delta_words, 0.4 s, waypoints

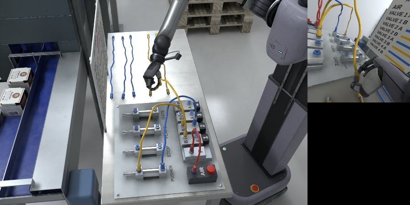R 1 841 868, 17 91 -38, -71 -16 -69, 3, tips 14 27 90, 15 49 92, 5 37 53, -8 35 48. Base. Camera 893, -1 73 69, 100 1 0

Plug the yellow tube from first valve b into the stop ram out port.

R right 6 up 29 near 106 tipnear 8 cw 6 tipright 6 close 3t501506498i501493496m500501499r500500500 B500500500
